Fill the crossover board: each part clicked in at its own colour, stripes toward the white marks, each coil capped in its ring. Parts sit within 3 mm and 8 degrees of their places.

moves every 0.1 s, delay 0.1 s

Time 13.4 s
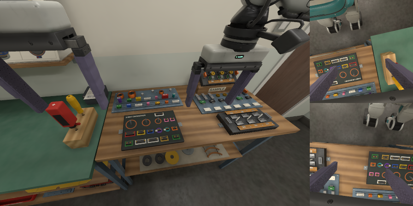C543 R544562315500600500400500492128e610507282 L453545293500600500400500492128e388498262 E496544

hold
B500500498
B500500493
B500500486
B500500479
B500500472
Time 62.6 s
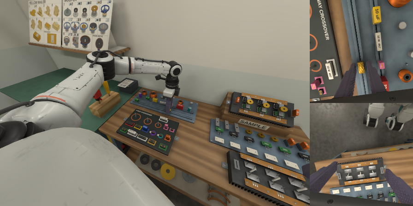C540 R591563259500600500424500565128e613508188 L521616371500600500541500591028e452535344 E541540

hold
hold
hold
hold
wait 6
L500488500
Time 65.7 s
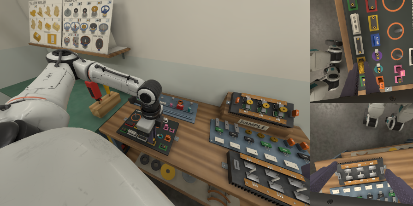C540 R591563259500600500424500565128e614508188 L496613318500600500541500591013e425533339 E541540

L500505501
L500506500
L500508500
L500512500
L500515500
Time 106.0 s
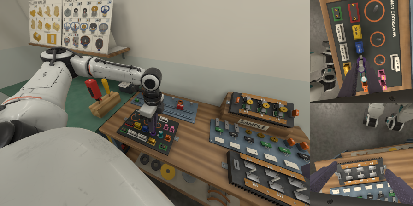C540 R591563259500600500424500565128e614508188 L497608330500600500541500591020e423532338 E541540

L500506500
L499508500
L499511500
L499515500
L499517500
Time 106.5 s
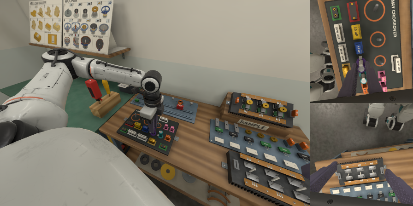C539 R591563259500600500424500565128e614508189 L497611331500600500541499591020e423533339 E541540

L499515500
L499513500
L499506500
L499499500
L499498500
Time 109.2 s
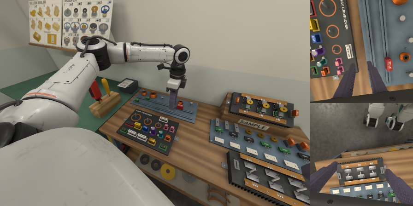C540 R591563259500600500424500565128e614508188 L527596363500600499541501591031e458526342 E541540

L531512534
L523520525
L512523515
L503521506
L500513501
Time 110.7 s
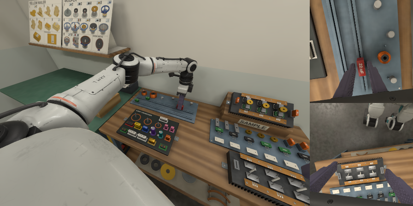C540 R591563259500600500424500565128e614508188 L539614377500600500541500591031e474536340 E541540

L501500500500500500469
hold
hold
hold
hold
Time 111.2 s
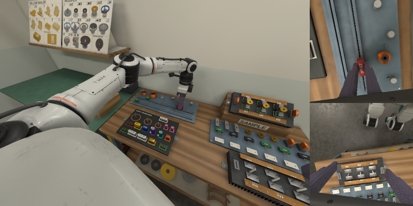C540 R591563259500600500424500565128e614508188 L540614377500600500541500591016e474537340 E541540

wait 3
L499489500
L497477499
L488470495
L477469490
L463477485e455484507
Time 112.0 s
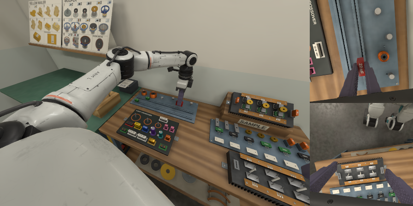C540 R591563259500600500424500565128e613508188 L534602374501600501541499591016e466531342 E541540

L454489482e448489505
L450496480499500501500e444495501
L449499479e447500498
L450501479e448502494
L450501479e448504490
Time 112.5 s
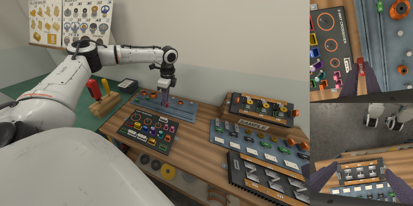C540 R591563259500600500424500565128e614508188 L508599363500600501541499591016e436528341 E541540

L449501480e448506486
L449501480
L450500480
L450500480
L450501480
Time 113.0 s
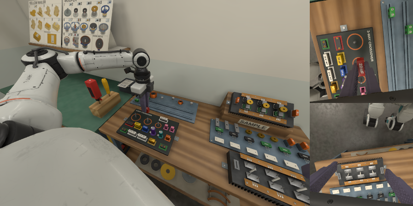C540 R591563259500600500424500565128e614508188 L483599353500600501541499591016e413532334 E541540

L452503480
L463513485
L476524491
L489526496
L497520499
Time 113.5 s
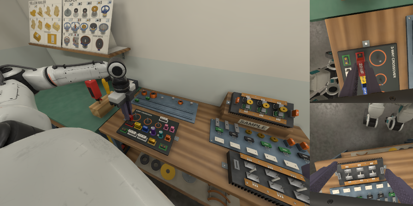C540 R591563259500600500424500565128e614508188 L464606345500600500541500591016e394540319 E541540

L500511500
hold
hold
hold
L500502500
L500504500
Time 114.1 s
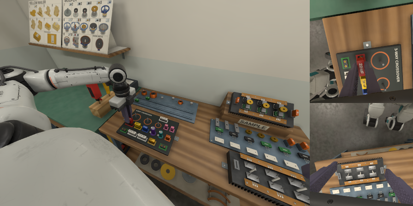C540 R591563259500600500424500565128e614508188 L464610345500600500541500591016e394541319 E541540

L500505500
L500506500
L500508500
L499512500
L499515500
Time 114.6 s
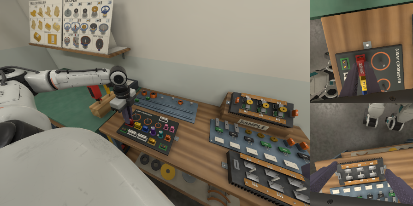C539 R591563259500600500424500565128e614508189 L464612346500600500541500591016e394541319 E541540

L499517500
L499517500
hold
L499506500
L499500500
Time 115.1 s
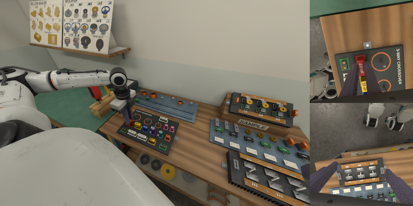C539 R591563259500600500424500565128e614508189 L464613346500600500541500591016e394541319 E541540

L499498500
L500498500500500500500
hold
hold
L499498500500500500510
hold
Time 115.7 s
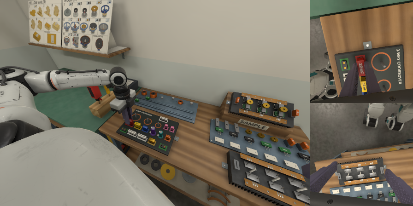C540 R591563259500600500424500565128e613508188 L464613345500600500541500591016e394541318 E541540

hold
L500499500
L501498500
L500489500
L500478502
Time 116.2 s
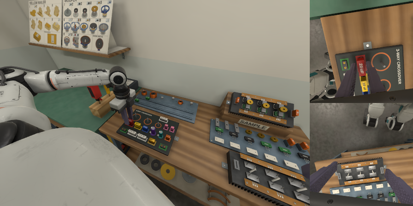C540 R591563259500600500424500565128e613508188 L464612345500600500541500591026e393541318 E541540

L501472513
L502471527500500500503
L503480541
L504492550
L504499554e524488519
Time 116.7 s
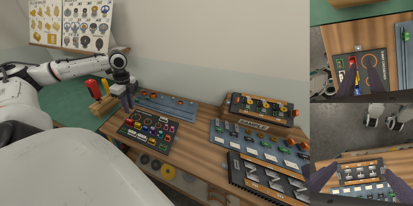C540 R591563259500600500424500565128e614508188 L465599359500600500541500591026e400538325 E541540

L504500555e526487519
L504500555e529488519
L503503553
L503512545
L502521533
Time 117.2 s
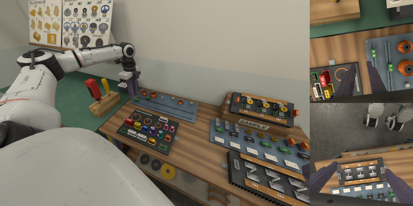C540 R591563259500600500424500565128e613508188 L466599386500600499541501591029e413532333 E541540

L500524518
L500521506
L500513501
hold
hold
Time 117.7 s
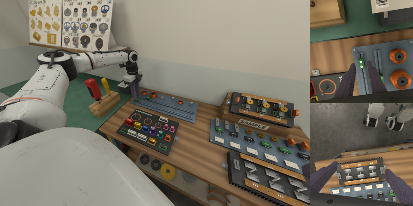C540 R591563259500600500424500565128e613508188 L467609395500600500541500591029e419534337 E541540

hold
L499509500
L499517501
L499517501
L500512500
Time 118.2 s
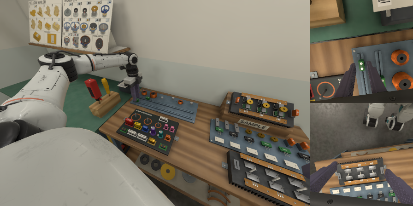C540 R591563259500600500424500565128e613508188 L467613395500600500541500591029e420536337 E541540

L500506500
L500502500
hold
L500500500500500500470
hold
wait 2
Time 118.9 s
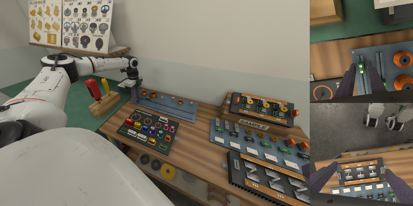C540 R591563259500600500424500565128e613508188 L467616395500600500541500591029e420536337 E541540

hold
hold
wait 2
L500488499
L500476497
L498470486
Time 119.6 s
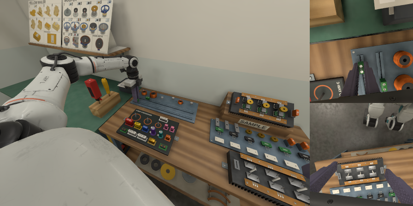C540 R591563259500600500424500565128e613508188 L467614395500600500541500591013e419536337 E541540

L496470473
L493478460
L492489450
L491497445
L491499445
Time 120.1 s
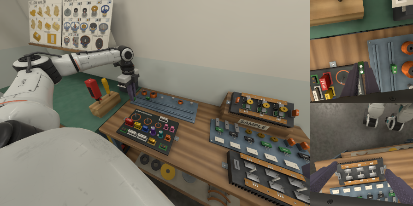C540 R591563259500600500424500565128e613508188 L464601378500600501541499591013e406535329 E541540

L492500445
L492501444
L491501444
L491503447
L494514459e487510481
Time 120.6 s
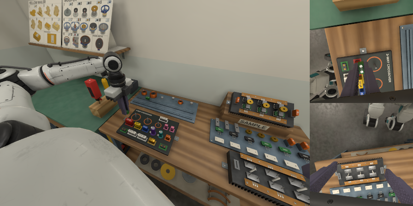C540 R591563259500600500424500565128e613508188 L459601348500600501541499591013e391541316 E541540

L496524473e491508487
L498525487e496503493
L499521495e498501497
L500512499
hold
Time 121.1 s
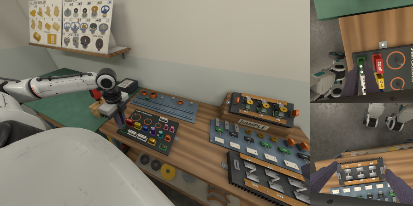C540 R591563259500600500424500565128e614508188 L458611335500600500541500591013e387544310 E541540

hold
hold
L500502501
L500504501
L500505500
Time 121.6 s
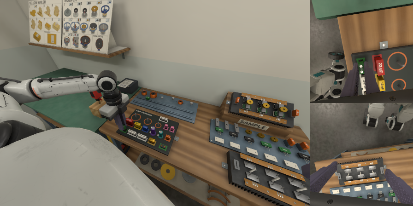C540 R591563259500600500424500565128e614508188 L457613335500600500541500591013e387544309 E541540

L500505500
L500508500
L500512500
L500515500
L500517500
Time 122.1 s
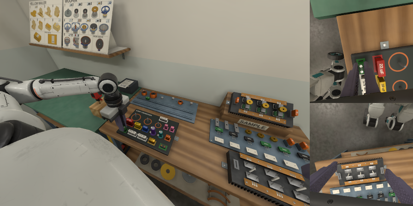C539 R591563259500600500424500565128e613508189 L458615335500600501541499591013e387544310 E541540

L500516500
L499513500
L499507500
L499500500
L500498500
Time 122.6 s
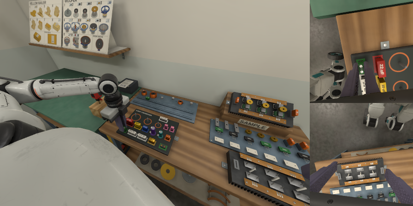C540 R591563259500600500424500565128e613508188 L458615335500600500541500591013e387544310 E541540

hold
hold
hold
L500498500500500500510
hold
hold
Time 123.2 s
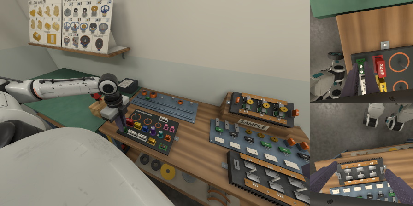C540 R591563259500600500424500565128e614508188 L458615335500600500541500591013e387544310 E541540

hold
L500498500
L500489500
L501478502
L504471511
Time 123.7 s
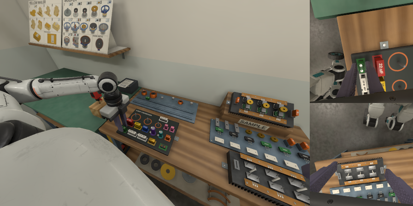C540 R591563259500600500424500565128e614508188 L458613335500600500541500591023e387544310 E541540

L509470522500500500505
L516478535
L520489545
L522496549
L522499550e532484526
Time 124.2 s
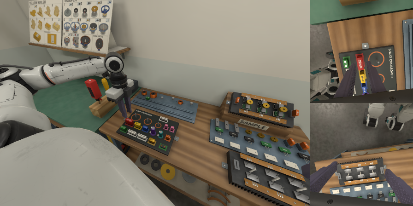C540 R591563259500600500424500565128e613508188 L465600352500600500541500591028e398538323 E541540

L521500550
L521500551
L522502550
L522501550
L521501551
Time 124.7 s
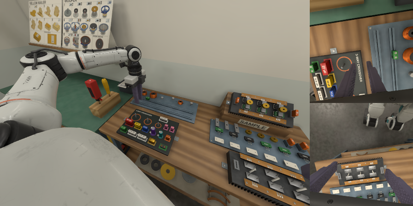C540 R591563259500600500424500565128e614508188 L476600377500600499541501591028e414533334 E541540

L520502549e547495516
L516510539e541499512
L511517528
L505521515
L501520505
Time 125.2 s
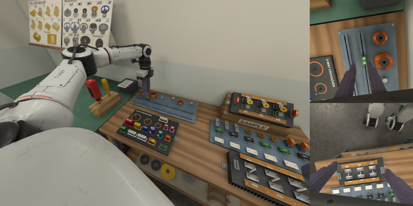C540 R591563259500600500424500565128e613508188 L485604399500600499541501591028e437532342 E541540

L499512501
hold
hold
hold
L499510500
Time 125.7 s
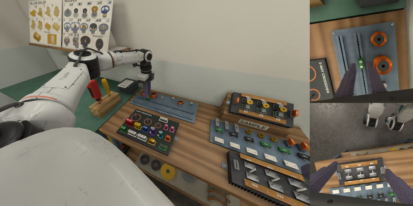C540 R591563259500600500424500565128e614508188 L486609401500600500541500591028e438534343 E541540

L499518500
L499518500
L500512500
hold
L501501500
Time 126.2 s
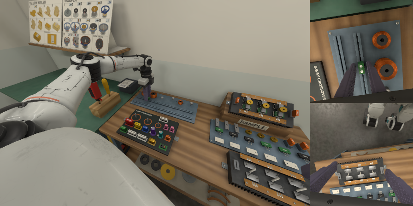C540 R591563259500600500424500565128e614508188 L485616401500600500541500591028e438537343 E541540

L500500500500500500471
hold
hold
L500500500
hold
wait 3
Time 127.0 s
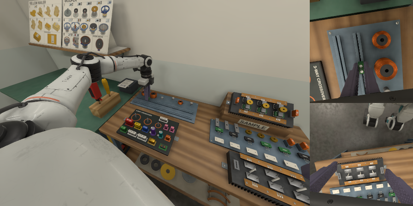C540 R591563259500600500424500565128e614508188 L485616401500600500541500591013e439537343 E541540

L500489500
L501478498
L503470488e491486498
L506469475e485482496
L509477463
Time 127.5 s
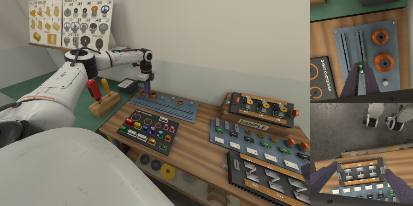C540 R591563259500600500424500565128e614508188 L487604395500600501541499591013e434531341 E541540

L511489454
L512496450
L513499448
L514500448
L513501449
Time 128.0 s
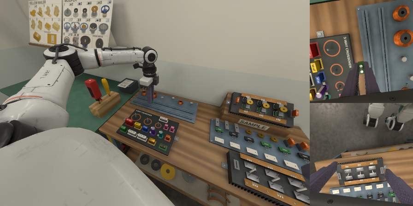C540 R591563259500600500424500565128e614508188 L493601371500600501541499591013e426530339 E541540

L513501449e499496499
L513501448
L514500448
L513500449
L513501449
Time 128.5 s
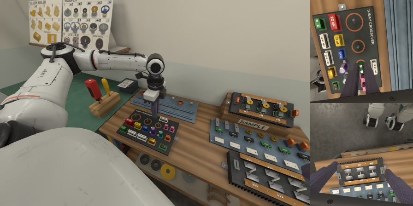C540 R591563259500600500424500565128e614508188 L501601340500600501541499591013e426529339 E541540

L513501449e519492504
L513501449
L513502451
L509513463
L506524477
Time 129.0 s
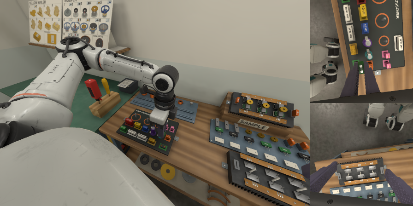C540 R591563259500600500424500565128e613508188 L508604315500600501541499591013e439526342 E541540

L503525490
L501520497
L500511500
hold
hold
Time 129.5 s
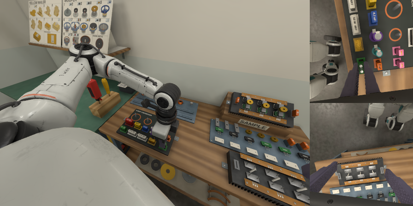C540 R591563259500600500424500565128e614508188 L509612312500600500541500591013e442529343 E541540

L500500500
hold
L500502500
L500504500
L500505500
L500505500
L500508500
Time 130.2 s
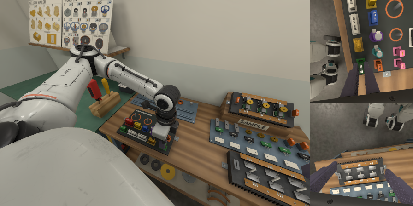C540 R591563259500600500424500565128e614508188 L509614312500600500541500591013e442530343 E541540

L500512500
L500515500
L500517500499500501500e505504501
L499515500
L499514500
